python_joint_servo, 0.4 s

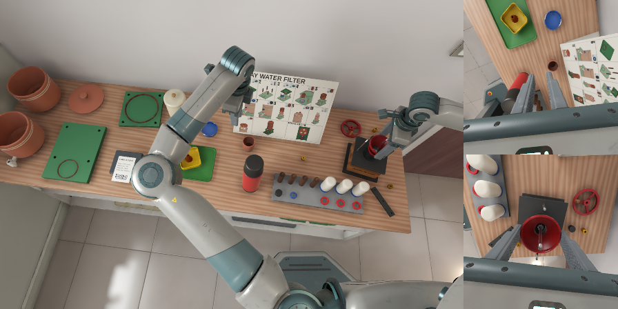R joints 93 38 -94 106 92 -88 -2, 589 -177 866, 0 0 -100, 94 -34 0, 82. L joints 100 50 -83 91 97 -104 -68, 632 356 1000, 0 0 -100, 94 -33 0, 25. Torso joints 606. Base. Camera 140 375 1827, 40 0 -92, -1 -100 0
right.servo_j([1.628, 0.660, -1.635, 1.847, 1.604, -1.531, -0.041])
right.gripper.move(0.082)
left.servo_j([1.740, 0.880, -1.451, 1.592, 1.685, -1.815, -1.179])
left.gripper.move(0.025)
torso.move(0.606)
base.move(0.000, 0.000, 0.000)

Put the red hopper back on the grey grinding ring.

right.servo_j([1.602, 0.661, -1.645, 1.851, 1.577, -1.511, -0.037])
right.gripper.move(0.072)
